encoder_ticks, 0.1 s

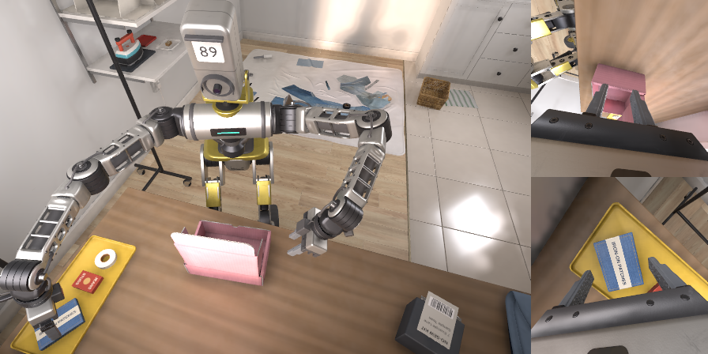R joints 92 38 -89 36 -103 84 54, 614 -464 58, 15 -21 -97, -83 -56 0, 97. L joints 123 45 -125 85 -37 73 103, 476 185 136, -10 -49 -86, 98 -20 0, 40. Torso joints 246. Base. Camera 834 91 850, -65 3 -76, 5 100 0
3094,2480,1033,2458,878,2998,2664,97,3444,2557,621,3014,1632,2881,3223,40,246,0,0,2048

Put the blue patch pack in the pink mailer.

3084,2468,1033,2436,880,2991,2649,97,3444,2556,621,3013,1632,2881,3223,40,245,0,0,2048
